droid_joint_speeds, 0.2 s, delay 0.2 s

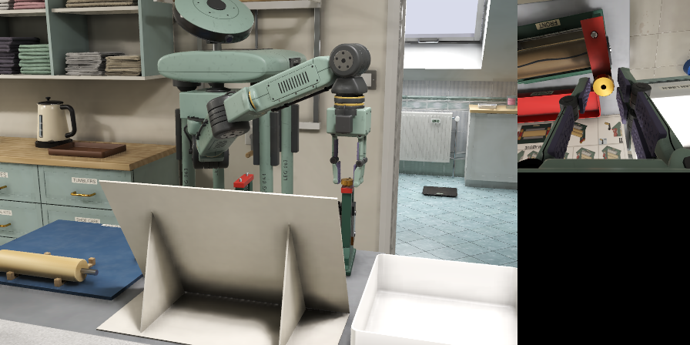R joints -27 113 -80 48 -79 112 -97, 605 498 1075, 0 0 -100, 7 100 0, 34. Torso joints 617. Base. Camera 1814 731 1358, -92 -33 -22, -34 94 -1

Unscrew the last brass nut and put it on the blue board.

[0.00, 0.05, -0.11, 0.00, 0.10, -0.04, 2.19, 0.72, 0.000, 0.000, 0.000, 0.00]
